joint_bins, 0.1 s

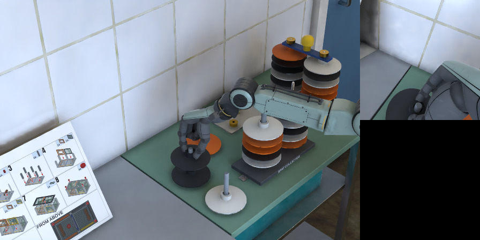R joints -36 12 84 -1 -55 29, 554 389 103, -7 30 -95, 97 23 0, 14, tips 20 31 148, 21 77 150, 8 53 84, -13 49 74. Torso joints 794. Base. Camera -613 1113 1213, 70 -41 -59, -53 -85 -3

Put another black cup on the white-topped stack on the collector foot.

128 128 137 128 119 127 0 128 128 128 128 128 128 128 128 127 128 129 127 128 128 128 128
